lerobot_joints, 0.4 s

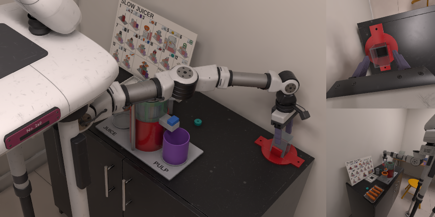R joints 15 89 100 30 74 77 46, 862 -387 85, 0 -17 -98, -100 -3 0, 66. Torso joints 670. Base. Camera -380 -844 1267, 58 48 -66, 67 -74 5
{"j1.pos": 14.6, "j2.pos": 88.9, "j3.pos": 100.3, "j4.pos": 29.7, "j5.pos": 74.2, "j6.pos": 77.1, "j7.pos": 45.6, "grip.pos": 60, "t1.pos": 670.1, "forward.pos": 0.0, "left.pos": 0.0, "turn_left.pos": 0.0}

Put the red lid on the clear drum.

{"j1.pos": 15.2, "j2.pos": 87.3, "j3.pos": 100.5, "j4.pos": 28.5, "j5.pos": 74.6, "j6.pos": 75.7, "j7.pos": 46.4, "grip.pos": 60, "t1.pos": 670.1, "forward.pos": 0.0, "left.pos": 0.1, "turn_left.pos": 0.0}
